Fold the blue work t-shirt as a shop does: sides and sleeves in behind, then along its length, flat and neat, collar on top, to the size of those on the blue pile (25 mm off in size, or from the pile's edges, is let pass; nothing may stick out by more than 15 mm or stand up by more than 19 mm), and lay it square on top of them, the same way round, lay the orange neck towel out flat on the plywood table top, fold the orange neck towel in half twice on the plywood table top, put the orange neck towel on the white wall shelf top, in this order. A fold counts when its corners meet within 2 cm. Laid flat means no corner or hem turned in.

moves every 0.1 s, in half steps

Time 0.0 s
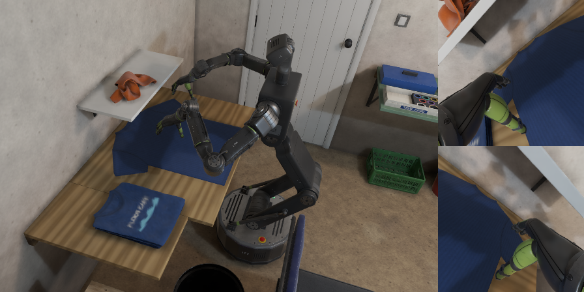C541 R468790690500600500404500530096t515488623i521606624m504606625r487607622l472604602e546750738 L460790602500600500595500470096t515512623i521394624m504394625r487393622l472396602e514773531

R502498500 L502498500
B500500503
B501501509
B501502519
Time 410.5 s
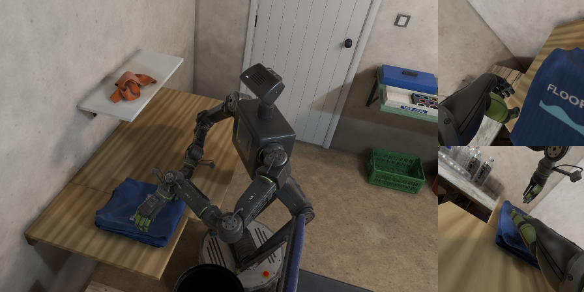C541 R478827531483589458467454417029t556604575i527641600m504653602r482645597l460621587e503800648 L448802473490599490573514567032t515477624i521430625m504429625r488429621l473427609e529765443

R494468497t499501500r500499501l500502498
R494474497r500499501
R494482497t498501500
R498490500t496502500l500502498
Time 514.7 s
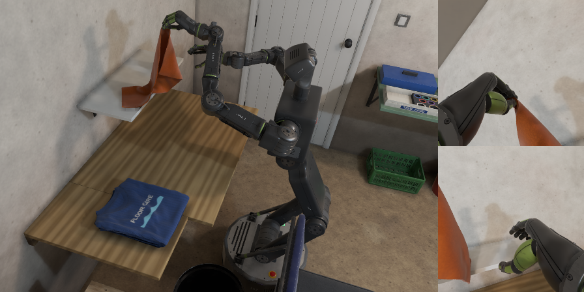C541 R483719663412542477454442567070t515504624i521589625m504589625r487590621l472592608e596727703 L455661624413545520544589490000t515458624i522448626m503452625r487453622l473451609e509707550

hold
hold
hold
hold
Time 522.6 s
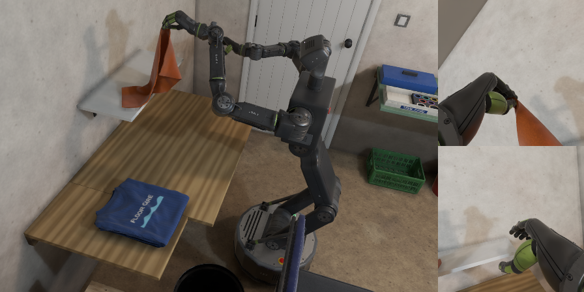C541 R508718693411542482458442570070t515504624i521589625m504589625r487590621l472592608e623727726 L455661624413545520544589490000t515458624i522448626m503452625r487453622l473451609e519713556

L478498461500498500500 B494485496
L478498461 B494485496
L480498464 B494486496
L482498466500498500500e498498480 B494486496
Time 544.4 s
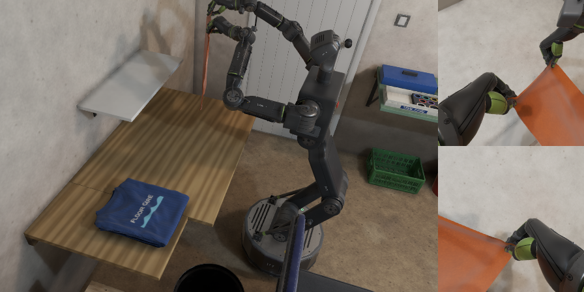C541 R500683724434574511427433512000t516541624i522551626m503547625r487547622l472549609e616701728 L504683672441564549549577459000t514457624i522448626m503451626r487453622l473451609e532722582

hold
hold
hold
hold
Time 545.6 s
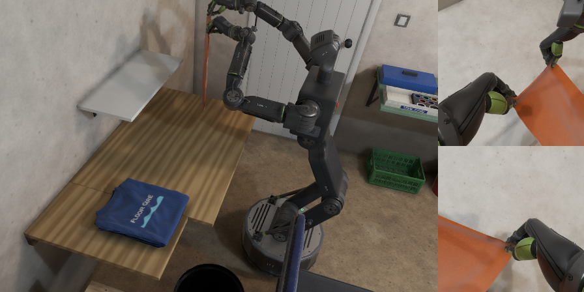C541 R500683725434574511427433512000t516541624i522551626m503547625r487547622l472549609e616701728 L504683672441564549549577459000t514457624i522448626m503451626r487453622l473451609e532721582

hold
hold
hold
hold
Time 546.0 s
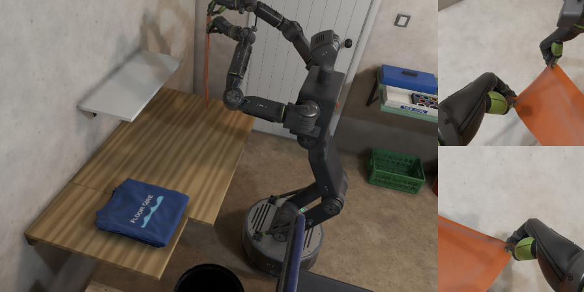C541 R500683725434574511427433512000t516541624i522551626m503547625r487547622l472549609e616701728 L504683672441564549549577459000t514457624i522448626m503451626r487453622l473451609e532721582

hold
hold
hold
B500497506
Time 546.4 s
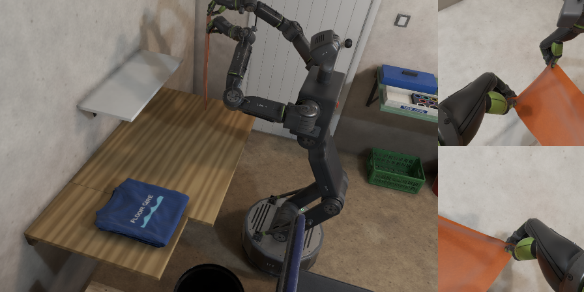C541 R500683724434574511427433512000t516541624i522551626m503547625r487547622l472549609e616701728 L504683672441564549549577459000t514457624i522448626m503451626r487453622l473451609e532721582

B499491517
B498484531
B498478543
B498473554
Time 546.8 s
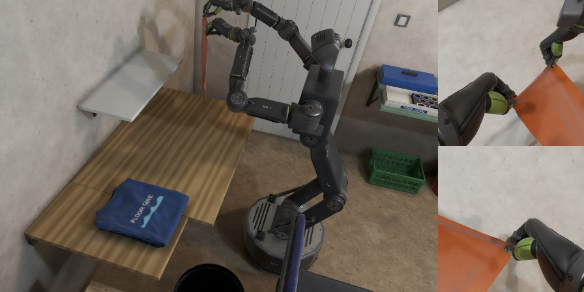C541 R493683717433574506426433506000t516541624i522551626m503546625r487547622l472549609e609701731 L502683665437564544553577464000t514457624i522448626m503451626r487453622l473451609e537721578

B498469562
B498465569
B498462574
B498461576
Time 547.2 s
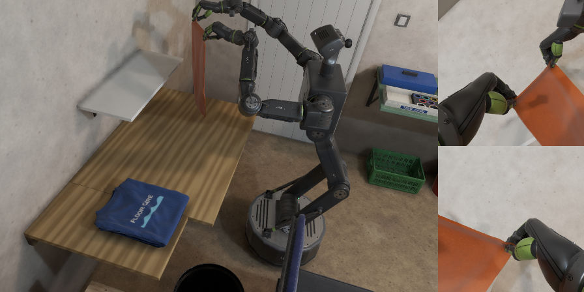C541 R480683699433574492427433491000t515542624i522550626m503546625r487547622l472549609e590701736 L499683651429564530559577475000t514457624i522448626m503451626r487453622l473451609e551722572

B498462575
B498464573
B498466567
B499470559
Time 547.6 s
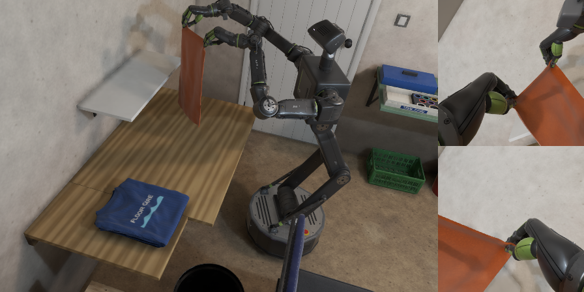C541 R470683678437574478430433476000t515542624i522550626m503546625r487547622l472549609e570701737 L500683634425564514563577488000t514457624i522448626m503451626r487453622l473451609e568722568

B499475550
B499481539
B498487526
R507496495502500500500 B499494513
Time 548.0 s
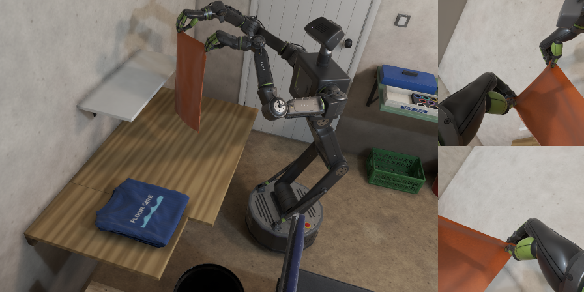C541 R466683664440574470434433467000t515542624i522550626m503546625r487547622l472549609e558701735 L501683625423564505564577496000t515457624i522448626m503451626r487453622l473451609e577722567

B501496508
B504493515
B508487529
B511481543
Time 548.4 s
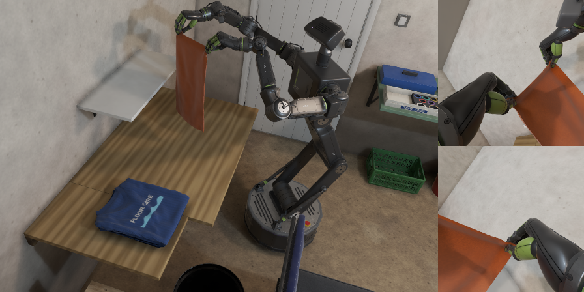C541 R465682657441574468435433463000t515542624i522550626m503546625r487547622l472549609e552701733 L502683619423564501564577499000t515457624i522448626m503451626r487453622l473451609e579722567

B514475554
B517470564
B519468570
B520468573
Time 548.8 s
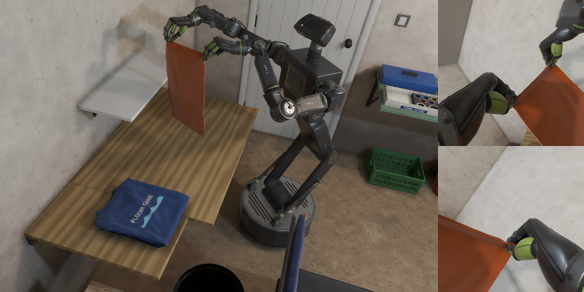C541 R456683634449574457443433452000t515542624i522550626m503546625r487547622l472549609e528701724 L499683604424564487563577511000t515457624i522448626m503451626r487453622l473451609e586722565

B521468574
B520469570
B518471565
B515474557
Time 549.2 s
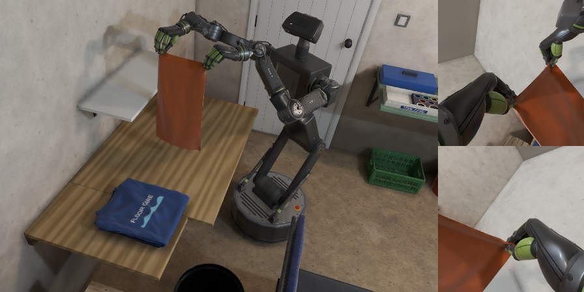C541 R452683603459574447454433441000t515542624i522550626m503546625r487547622l472549609e504701707 L500683583429564471559577524000t515457624i522448626m503451626r487453622l473451609e594722565

B512479546
B509485534
B505492519
hold
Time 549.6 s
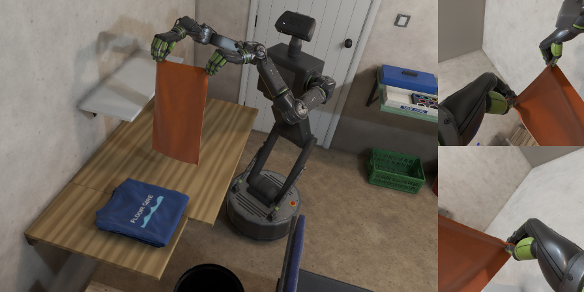C541 R453683589465574443461433437000t515542624i522550626m503546625r487547622l472549609e493701698 L503683574432564464556577530000t515457624i522448626m503452626r487453622l473451609e598722565

hold
hold
hold
hold
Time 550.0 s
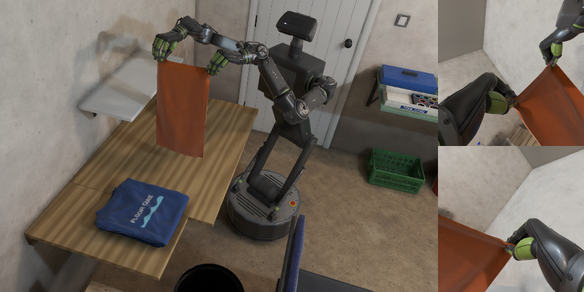C541 R454682589464574443461433437000t515542624i522550626m503546625r487547622l472549609e493701698 L504683574432564464556577530000t515457624i522448626m503452626r487453622l473451609e598721565

hold
hold
hold
hold
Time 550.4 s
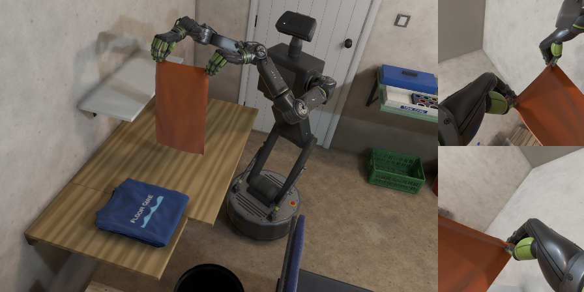C541 R453683589465574443461433437000t515542624i522550626m503546625r487547622l472549609e493701698 L503683574432564464556577530000t515457624i522448626m503452626r487453622l473451609e598722565

hold
L504498500
hold
hold
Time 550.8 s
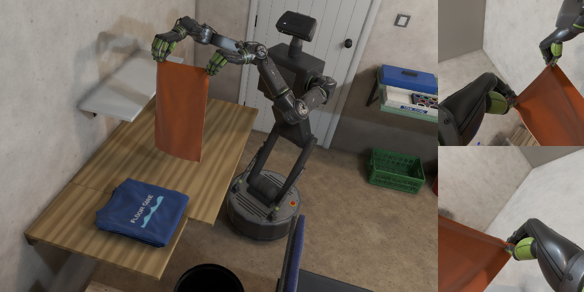C541 R453683589464574443461433437000t515542624i522550626m503546625r487547622l472549609e493701698 L503683574432564464556577530000t515457624i522448626m503452626r487453622l473451609e598722565

hold
hold
hold
R504502500 L506502501
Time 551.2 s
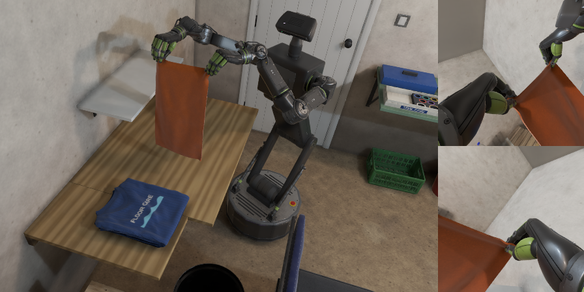C541 R453683589465574443461433437000t515542624i522550626m503546625r487547622l472549609e493701698 L503683574432564464556577530000t515457624i522448626m503452626r487453622l473451609e598722565

R504514500e500518496 L504514500e500518500
R504530500e501534494 L504530500e498534502
R504544500e500546496 L504544500e500546500
R504550500e498550498 L504550500e500552498
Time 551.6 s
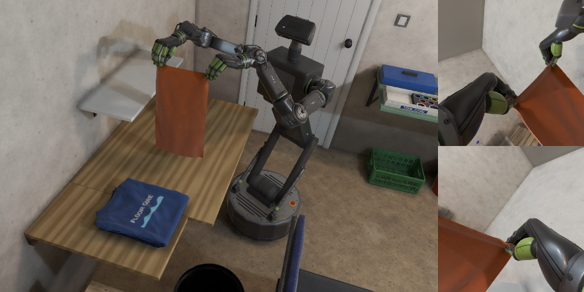C541 R453689589465574443461433437000t515542624i522550626m503546625r487547622l472549609e493707698 L503690574432564464556577530000t515457624i522448626m503452626r487453622l473451609e598728565

R504548500e498550498 L506548501e500550498
R504542500e498546496 L506540501e500544500
R504536500e500540496 L504536500e500540500
R504536500e500540496 L504536500e498540500
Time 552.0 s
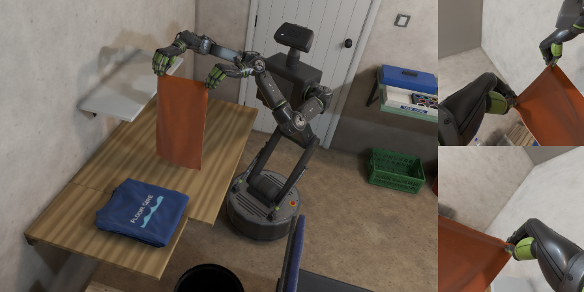C541 R453700589465574443461433437000t515542624i522550626m503546625r487547622l472549609e493717698 L503700574432564464556577530000t515457624i522448626m503452626r487453622l473451609e598738565

R504534500e501538494 L504534500e498538502
R504524500e503534490 L504524500e498530504
Le496516504
hold
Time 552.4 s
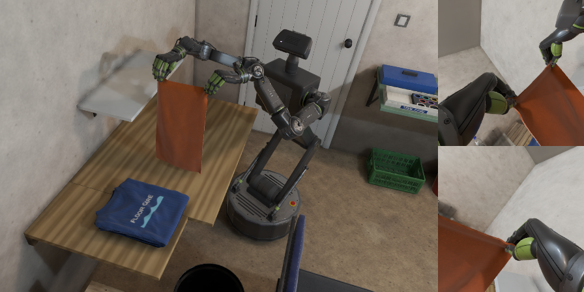C541 R453706589465574443461433437000t515542624i522550626m503546625r487547622l472549609e493724698 L503706574432564464557577530000t515457624i522448626m503452626r487453622l473451609e597744565

hold
hold
hold
hold
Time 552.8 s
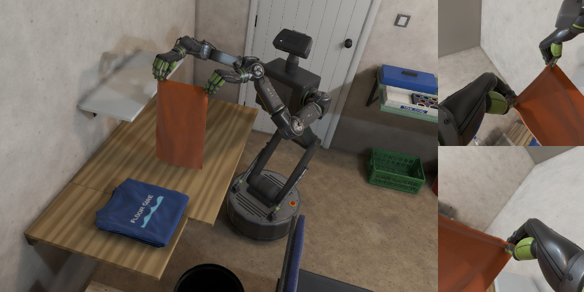C541 R453705589464574443461433437000t515542624i522550626m503546625r487547622l472549609e493723698 L503705574432564464556577530000t515457624i522448626m503452626r487453622l473451609e597744565

hold
hold
hold
hold
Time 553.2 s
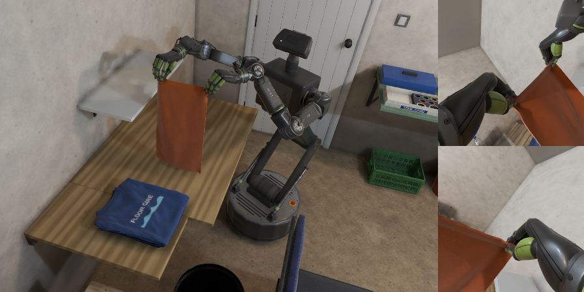C541 R453705589464574443461433437000t515542624i522550626m503546625r487547622l472549609e493723698 L503705574432564464556577530000t515457624i522448626m503452626r487453622l473451609e597744565

hold
hold
hold
hold
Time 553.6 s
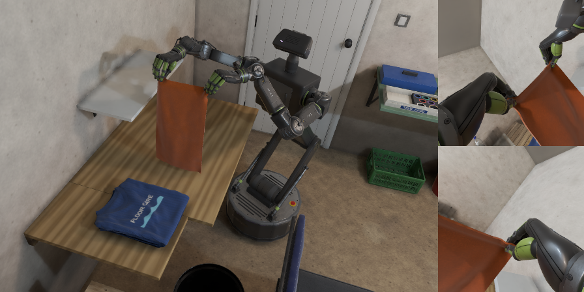C541 R453705589465574443461433437000t515542624i522550626m503546625r487547622l472549609e493723698 L503705574432564464556577530000t515457624i522448626m503452626r487453622l473451609e597744565

hold
hold
hold
hold
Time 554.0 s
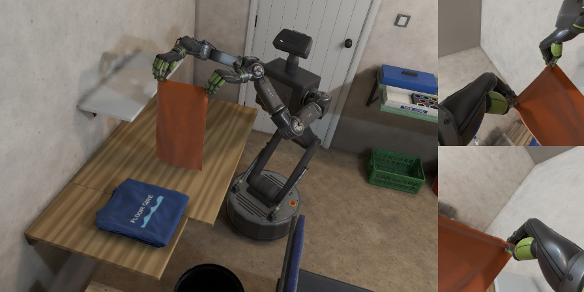C541 R453705589465574443461433437000t515542624i522550626m503546625r487547622l472549609e493723698 L503705574432564464556577530000t515457624i522448626m503452626r487453622l473451609e597744565

hold
hold
hold
hold
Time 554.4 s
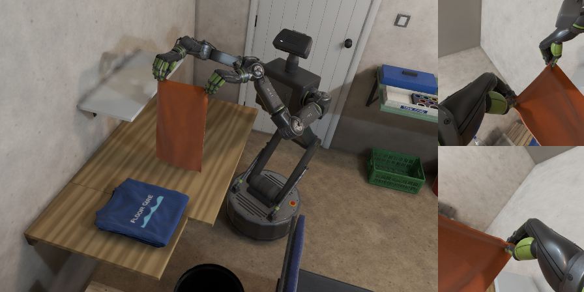C541 R453705589465574443461433437000t515542624i522550626m503546625r487547622l472549609e493723698 L503705574432564464556577530000t515457624i522448626m503452626r487453622l473451609e597744565

hold
hold
hold
hold
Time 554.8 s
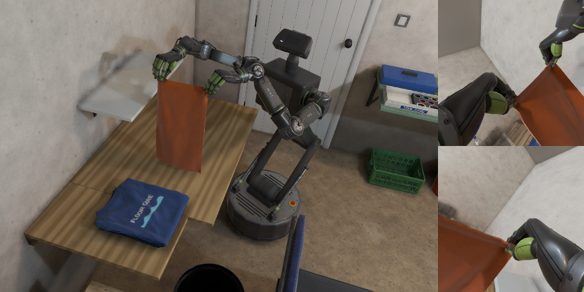C541 R453705589465574443461433437000t515542624i522550626m503546625r487547622l472549609e493723698 L503705574432564464556577530000t515457624i522448626m503452626r487453622l473451609e597744565

hold
hold
hold
hold
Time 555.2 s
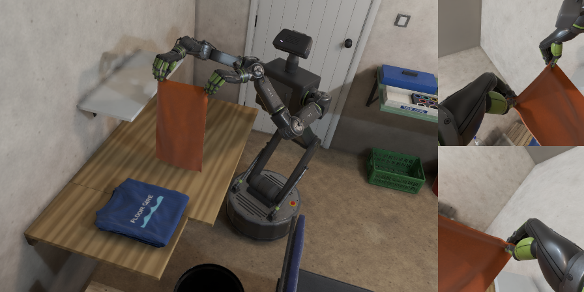C541 R453705589465574443461433437000t515542624i522550626m503546625r487547622l472549609e493723698 L503705574432564464556577530000t515457624i522448626m503452626r487453622l473451609e597744565

hold
hold
hold
hold
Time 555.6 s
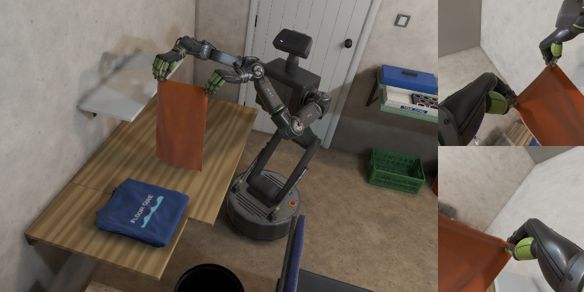C541 R453705589465574443461433437000t515542624i522550626m503546625r487547622l472549609e493723698 L503705574432564464556577530000t515457624i522448626m503452626r487453622l473451609e597744565

R504504502500500500500 L504504502
R506510505 L504510504500500498500
R505514509 L503514506500502498500
R507516511502502500500 L503516510502502498500
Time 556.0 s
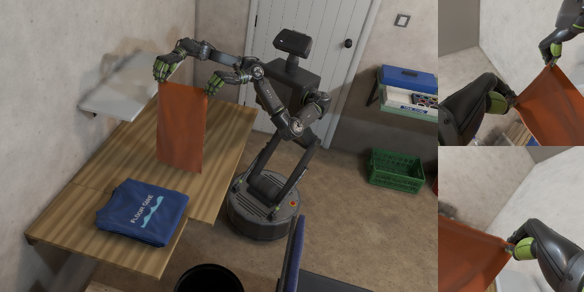C541 R454708590465574443460433437000t515542624i522550626m503546625r487547622l472549609e493725699 L503708575433565464557576530000t515457624i522448626m503452626r487453622l473451609e597745565

R509518513 L505520513502502496500
R510522515502500498500 L506522515502502496500
R510522521 L508524519
R514522524502502500500 L510524523502500498500
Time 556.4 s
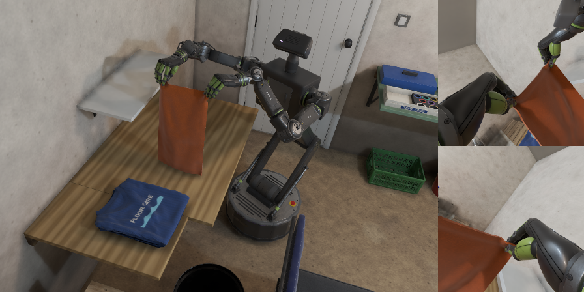C541 R455713594465576445459435436000t515542624i522550626m503546625r487547622l472549609e492727704 L504714579434567466559574531000t515457624i522448626m503452626r487453622l473451609e597748565

R515522532 L513522530502500496500
R516522536 L516518536500502496500
R516520540502500498500 L516520542
R516520540 L516520542502502498500e496508504
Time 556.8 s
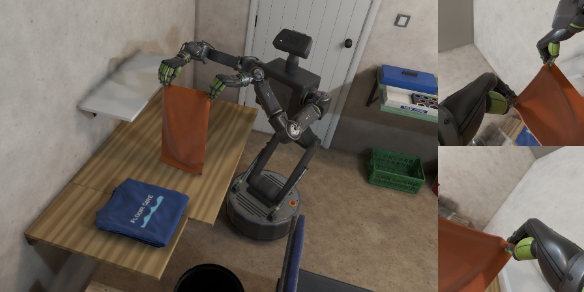C541 R458719602464576446458435436000t515542624i522550626m503546625r487547622l472549609e491730712 L506719587435568467561573530000t515457624i522448626m503452626r487453622l473451609e596751566

R516520538e502512538 L516520540502502496500e496504504
R516522538502502500500 L516520538
R516518538502502500500 L516520540500502498500
R516522538502500498500 L516524538502504498500
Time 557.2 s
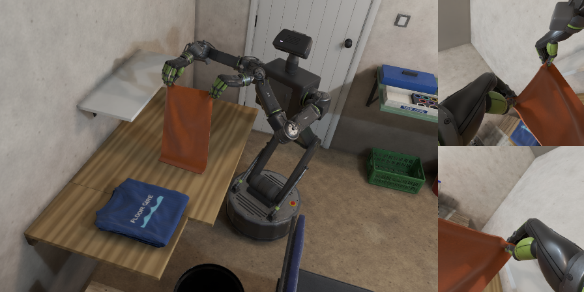C541 R460724610464577447457436436000t515542624i522550626m503546625r487547622l472549609e492733721 L509724595436570469563572530000t515457624i522448626m503452626r487453622l473451609e594752567

R516522538502500498500 L516520538
R516522538 L516520538500502500500
R516520538502500498500 L516520538500504498500
R516520538 L514522538
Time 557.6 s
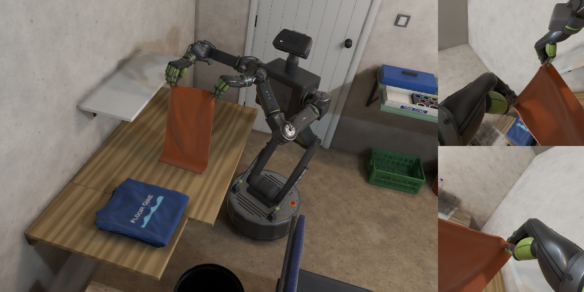C541 R463729619465578448456437436000t515542624i522550626m503546625r487547622l472549609e493737730 L512729603435571471564571529000t515457624i522448626m503452626r487453622l473451609e593755569

R516522536502500498500 L514522536500502500500
R514524536504502500500 L514524536500504500500
R514524534 L514526534e493508507
R515524532502500498500 L514526534500504498500
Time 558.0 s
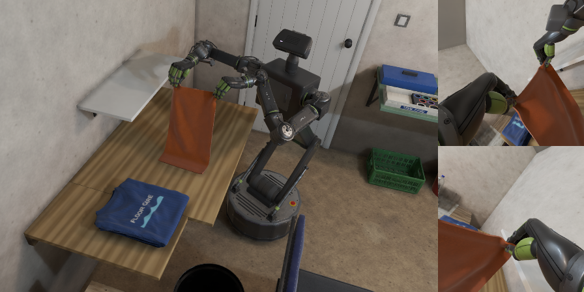C541 R466735626465579449455438435000t515542624i522550626m503546625r487547622l472549609e496740737 L514735611435571472565571528000t515457624i522448626m503452626r487453622l473451609e591758571

R513526532 L514526534
R513528532 L515528532500504500500
R513528530502502500500 L513528530
R513526528 L511526527500502500500
